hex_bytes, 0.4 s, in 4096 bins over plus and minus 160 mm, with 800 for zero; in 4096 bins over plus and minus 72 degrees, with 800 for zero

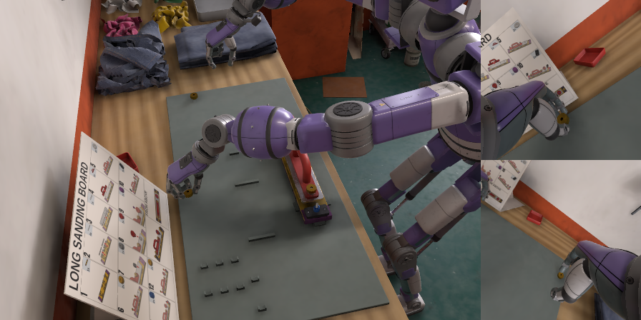R -108 755 1209, 0 100 0, -98 0 -19, 22, tips 15 21 124, 15 73 125, 6 44 74, -10 40 66. L -194 860 778, 0 100 0, 98 0 19, 18, tips 15 -29 124, 24 -62 125, 5 -62 125, -11 -43 55. Base. Camera 915, -5 70 72, 100 7 0

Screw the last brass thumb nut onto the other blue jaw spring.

800800800800800800C63800800800800800800800800800800800800671BB177A7FB7FE6C1F8B800800800800800800800800800800800800800800800
